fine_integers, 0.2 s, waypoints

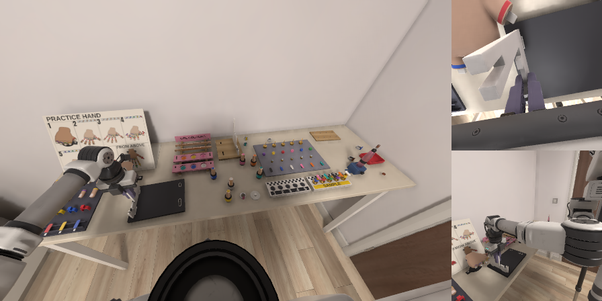R 614 308 70, 0 0 -100, 3 -100 0, 6. Base. Head -10 45. Camera 250 -14 622, 70 -12 -71, -17 -98 0
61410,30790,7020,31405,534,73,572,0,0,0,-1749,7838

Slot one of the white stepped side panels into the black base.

61312,30808,6320,31397,540,80,2075,5,-20,1,-1752,7839
